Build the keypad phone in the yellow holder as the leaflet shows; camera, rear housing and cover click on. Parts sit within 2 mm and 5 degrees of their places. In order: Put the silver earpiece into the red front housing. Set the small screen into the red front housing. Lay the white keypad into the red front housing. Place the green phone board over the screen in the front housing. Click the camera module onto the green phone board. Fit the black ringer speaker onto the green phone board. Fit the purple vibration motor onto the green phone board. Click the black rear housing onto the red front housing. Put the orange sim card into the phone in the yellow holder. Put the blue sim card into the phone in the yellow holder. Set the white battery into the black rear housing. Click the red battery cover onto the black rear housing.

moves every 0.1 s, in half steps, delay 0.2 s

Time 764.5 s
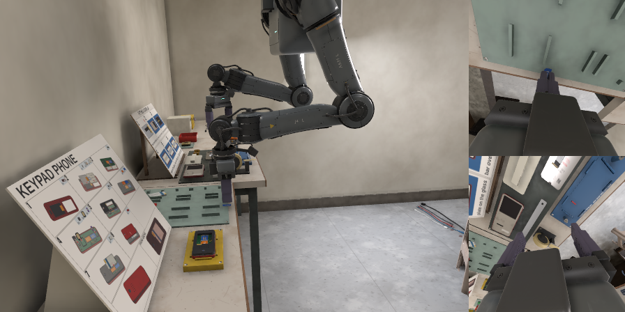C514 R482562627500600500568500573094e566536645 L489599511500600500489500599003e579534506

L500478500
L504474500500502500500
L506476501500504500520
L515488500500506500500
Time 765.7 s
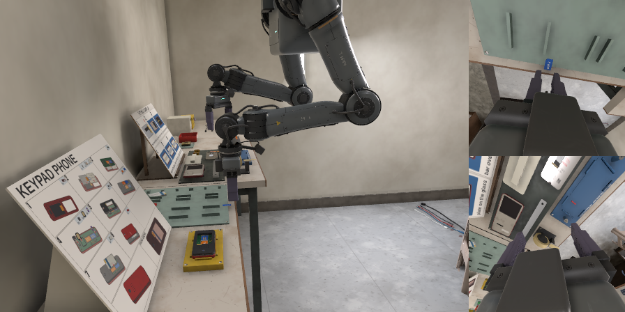C514 R482562627500600500568500573094e566536645 L494597512500600500496500600023e583532505

hold
L500508500
L500516500500502500500
L500520500
L500518500
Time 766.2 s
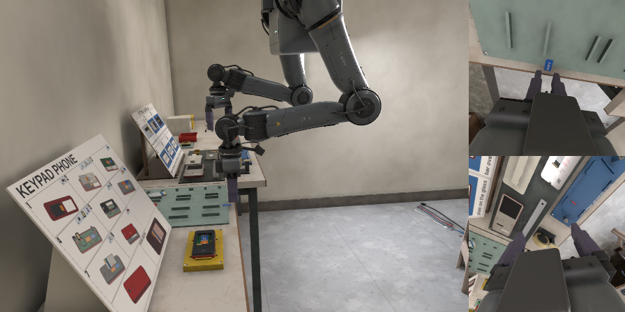C514 R482562627500600500568500573094e566536645 L494598511500600500496500600023e583532505

L500514500
L500510500
hold
hold
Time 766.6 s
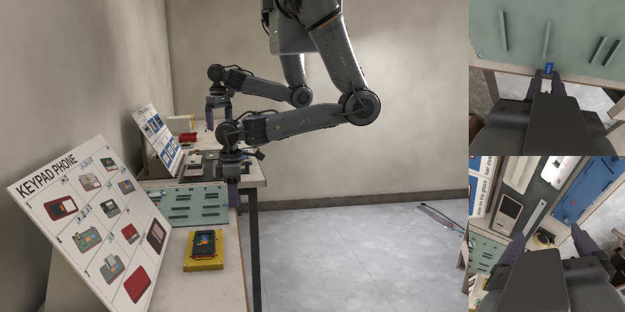C514 R482562627500600500568500573094e566536645 L494602511500600500497500600023e583532504

hold
L500500500500500500489
hold
hold
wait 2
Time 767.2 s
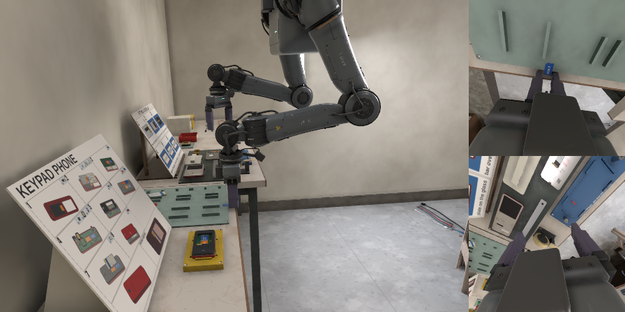C514 R482562627500600500568500573094e566536645 L494602511500600500497500600014e583532504

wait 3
L500492500
L500482500
L500474500
L501470498
